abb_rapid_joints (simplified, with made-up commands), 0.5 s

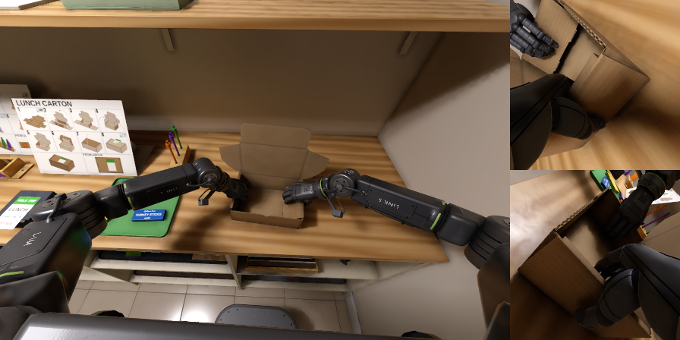R joints 54 50 -81 100 -93 38 130, 475 -123 45, 18 4 -98, 10 99 6, 49, tips 13 9 104, 18 71 105, 3 70 105, -10 70 102, -23 71 91. L joints 53 39 -78 95 -111 50 132, 495 97 26, 28 15 -95, 4 99 17, 3, tips 12 -38 103, 18 -53 103, 4 -54 103, -11 -54 101, -23 -55 91. Torso joints 845. Base. Head 3 50. Camera 127 5 631, 64 3 -77, 5 -100 0
T_ROB_R: MoveAbsJ [53.9,50.3,-80.8,99.6,-93.0,38.2,129.9], v10, fine, tool0;
T_ROB_R: g_MoveTo 49.1;
T_ROB_R: Set_thumb [12.8,9.0,104.4];
T_ROB_R: Set_index [17.7,71.2,105.1];
T_ROB_R: Set_middle [3.4,70.2,105.2];
T_ROB_R: Set_ring [-10.5,69.8,102.1];
T_ROB_R: Set_little [-23.3,70.5,91.5];
T_ROB_L: MoveAbsJ [53.0,39.5,-78.1,95.0,-111.1,50.2,132.4], v10, fine, tool0;
T_ROB_L: g_MoveTo 3.2;
T_ROB_L: Set_thumb [12.5,-37.6,103.3];
T_ROB_L: Set_index [17.5,-53.0,102.9];
T_ROB_L: Set_middle [3.7,-53.8,102.6];
T_ROB_L: Set_ring [-10.7,-53.8,101.1];
T_ROB_L: Set_little [-22.5,-55.2,91.3];
Set_torso [845.4];
Set_base [0.0,0.0,0.0];
Set_head [3.1,50.0];

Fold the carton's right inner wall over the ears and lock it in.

T_ROB_R: MoveAbsJ [49.2,53.0,-79.5,99.7,-90.8,30.4,122.0], v40, fine, tool0;
T_ROB_R: g_MoveTo 34.4;
T_ROB_R: Set_thumb [12.9,19.3,103.3];
T_ROB_R: Set_index [17.9,64.4,105.1];
T_ROB_R: Set_middle [3.4,66.2,104.5];
T_ROB_R: Set_ring [-10.5,64.8,102.1];
T_ROB_R: Set_little [-23.4,64.5,91.4];
T_ROB_L: MoveAbsJ [52.6,38.7,-78.5,93.7,-111.3,50.1,132.1], v20, fine, tool0;
T_ROB_L: g_MoveTo 0.0;
T_ROB_L: Set_thumb [19.8,-75.0,74.4];
T_ROB_L: Set_index [17.0,-36.7,96.8];
T_ROB_L: Set_middle [3.6,-47.4,100.7];
T_ROB_L: Set_ring [-10.4,-50.2,100.3];
T_ROB_L: Set_little [-22.9,-55.5,91.3];
Set_base [0.0,0.1,0.0];
